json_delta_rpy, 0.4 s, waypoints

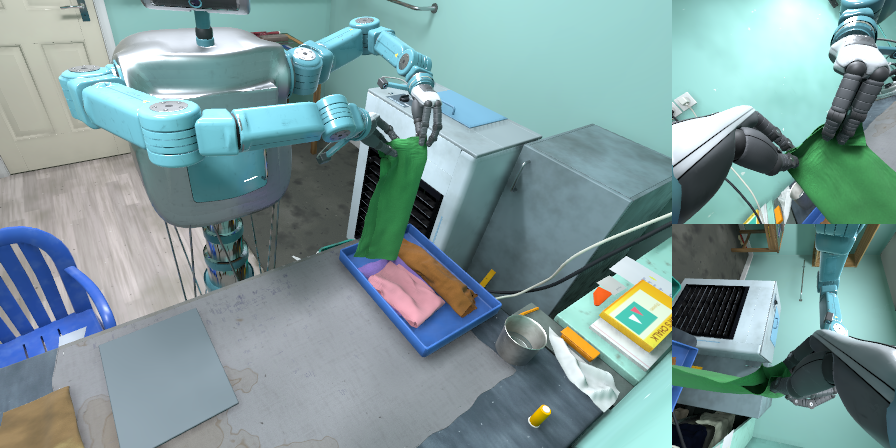R 362 312 394, 34 70 -63, -81 55 18, 0, tips 15 37 126, 21 51 126, 2 53 128. L 383 388 412, 48 -25 -84, -81 24 -53, 0, tips 17 -37 125, 23 -51 126, 2 -48 126. Base. Camera 945 -253 814, -62 46 -64, 53 84 9

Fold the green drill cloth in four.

{"right": {"position": {"x": 5.4, "y": 0.5, "z": -5.6}, "rotation": {"roll": -0.1, "pitch": 0.0, "yaw": 0.0}, "grip": 0.01, "thumb": {"thumb_x": 3.4, "thumb_y": 29.1, "thumb_z": -12.9}, "index": {"index_x": -1.3, "index_y": -16.9, "index_z": -7.8}, "middle": {"middle_x": 2.6, "middle_y": -12.8, "middle_z": -7.0}}, "left": {"position": {"x": -1.1, "y": 3.1, "z": -3.3}, "rotation": {"roll": -0.7, "pitch": -2.7, "yaw": 0.9}, "thumb": {"thumb_x": 1.1, "thumb_y": -27.2, "thumb_z": -11.5}, "index": {"index_x": -4.2, "index_y": 19.2, "index_z": -9.4}, "middle": {"middle_x": 2.6, "middle_y": 9.2, "middle_z": -5.2}}}
